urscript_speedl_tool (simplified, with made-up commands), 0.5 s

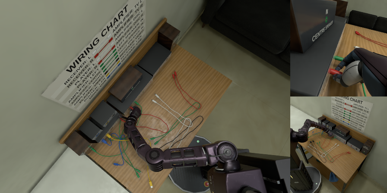R -92 1199 213, -34 88 35, 71 -1 70, 0, tips 10 33 103, 13 51 106, 5 38 53, -8 36 47, -18 35 43. Base. Camera 1240, 0 97 24, 100 0 0

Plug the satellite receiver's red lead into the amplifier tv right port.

speedl(in_tool([-0.010, 0.016, -0.008, 0.02, 0.01, -0.06]), a=5)
rq_move(255)
set_thumb([-0.018, -0.059, 0.030])
set_index([-0.015, 0.065, 0.035])
set_middle([0.000, 0.000, 0.000])
set_ring([0.000, -0.001, 0.000])
set_little([0.000, 0.000, 0.000])
set_base([0.000, -0.001, 0.002])
